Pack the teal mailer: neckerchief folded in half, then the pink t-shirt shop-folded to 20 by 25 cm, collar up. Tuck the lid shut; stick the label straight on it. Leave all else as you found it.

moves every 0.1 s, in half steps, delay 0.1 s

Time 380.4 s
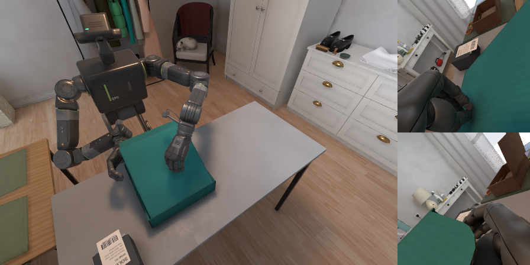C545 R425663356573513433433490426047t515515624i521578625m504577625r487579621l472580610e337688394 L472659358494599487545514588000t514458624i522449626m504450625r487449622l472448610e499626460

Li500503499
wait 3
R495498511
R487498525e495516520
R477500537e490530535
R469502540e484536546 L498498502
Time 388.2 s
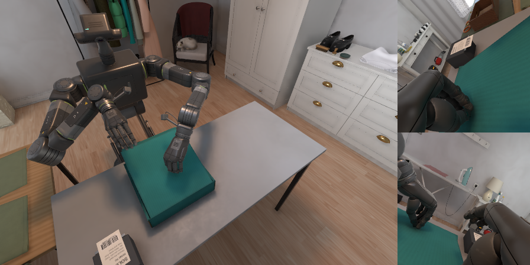C545 R434639378536587466542452423096t515488623i521605624m504606625r487606622l472604602e351645370 L470665361494599488544514589000t514455623i522449625m504450625r487449622l472448610e501629463

R532512534498492516500
R528518534498492512500
R526522532499494510500
R525522527499494508500
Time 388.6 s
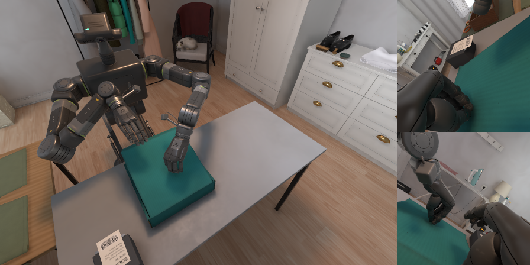C545 R439643384529590467551456426096t515488623i521605624m504606625r487606622l472604602e360645371 L470665361494599487544514589000t514455623i522449625m504450625r487449622l472448610e501629463

R523522525499496508500e527498507
R519520523499496506500
R514514518498498504500
R509510511500498502500 Lt502494498i499506498
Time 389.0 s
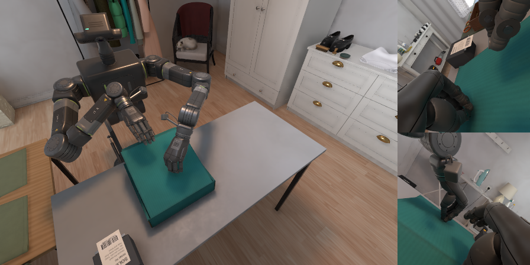C545 R444647388526591467555458428096t515488623i521605624m504606625r487606622l472604602e365645372 L471665361494599487544514588000t514455623i522449625m504450625r487449622l472448610e501629463

hold
Lt502493498i499507498
hold
Lt502492497i499508497
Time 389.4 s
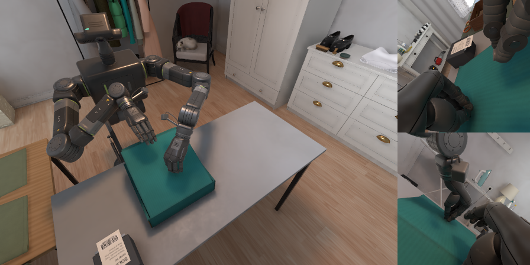C545 R444648389526591467555458428096t515488623i521605624m504606625r487606622l472604602e365645373 L471665361494599487544514588000t514455623i522448626m504450625r487449622l472448610e501629463

hold
Li499507497
R496496501
hold
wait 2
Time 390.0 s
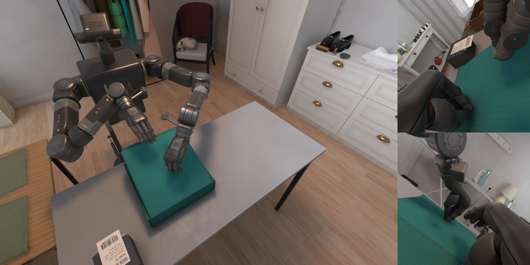C545 R444648389526591467555458428096t515488623i521605624m504606625r487606622l472604602e365645373 L471665361494599487544514589000t514455623i522449626m504450625r487449622l472448610e501629463

R500500500
R500504500
R500508498
R500510498 L498500502
R500510498
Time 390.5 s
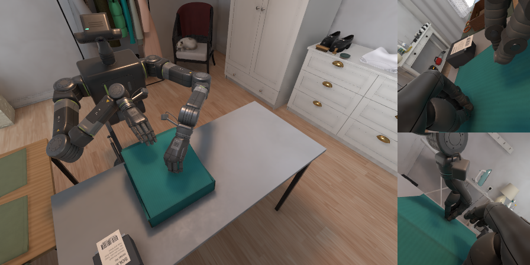C545 R444649388526591467555458428096t515488623i521605624m504606625r487606622l472604602e364646373 L471665361494599487544514588000t514455623i522449626m504450625r487449622l472448610e501629463

R502510500
R502508500
R502510500
R500510498 L498502502
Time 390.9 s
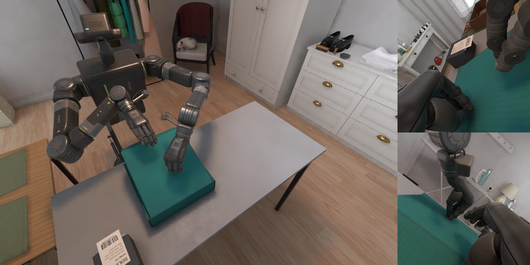C545 R445652388526591467555458428096t515488623i521605624m504606625r487606622l472604602e364647373 L471665361494599487544514589000t514455623i522449626m504450625r487449622l472448610e501629463

R500510498
R500510498498502500500
R502510498
R502510498
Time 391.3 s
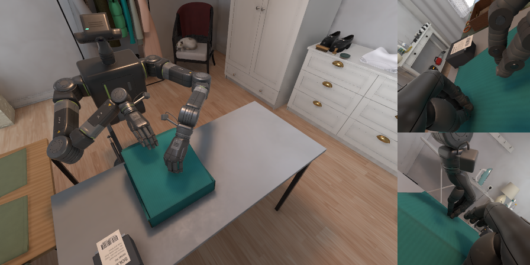C545 R445654387526591466555458428096t515487623i521605624m504606625r487606622l472604602e363649373 L470665361494599487544514589000t514455623i522449626m504450625r487449622l472448610e501630463

R502510498 L498500502
R500512498
R500510498
R502510496t501502501 L499500504t502494498i499506498
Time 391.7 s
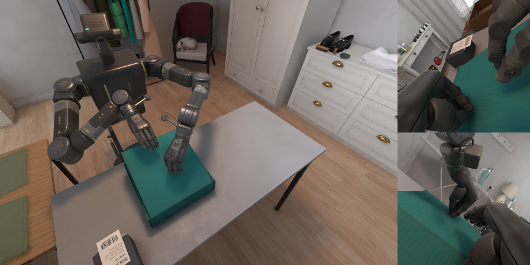C545 R446656387525591466555458428096t514487623i521605624m504606625r487606622l472604602e363650373 L470666361494599488544514588000t514455623i522449626m504450625r487449622l472448610e501630463

R505508495 Lt502492498i498507498
R505508495 L498500502t502492497
R503506494 L498500502i499508497
R503508492 Lt502495498i500506498m500502499
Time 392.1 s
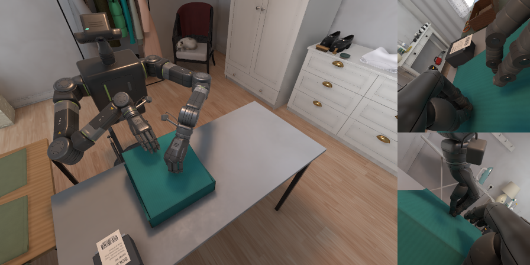C545 R447658386525591466555458428096t515486622i521605624m504606625r487606622l472604602e362651373 L470666361494599487544514588000t514456623i521449626m504450625r487449622l472448610e501630463

R503508492t501504501 L498502502t502493498m500503499
R503508492 L498502502t502496499i499505498m500502499
R503508494t501505502 Lt502499500i499503499m500501500
R505508493 L498502504t501500500i499502499
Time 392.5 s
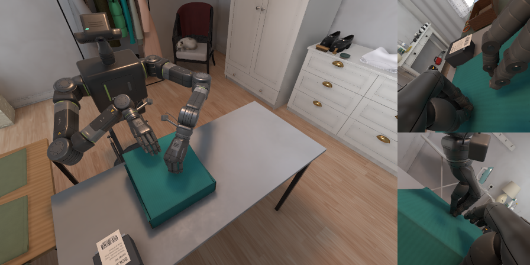C545 R447660384525591466555458428096t516485622i521605624m504606625r487606622l472604602e361652373 L470666361494599487544514588000t514456623i521448626m504449625r487449622l472448610e501630463

R505508493t501507502
R503508494t500507502 L498502504i500503499
R502504496 L498502502t502496498i500505498m501502498
Rt500508503 Lt502493497i500507497m501503498
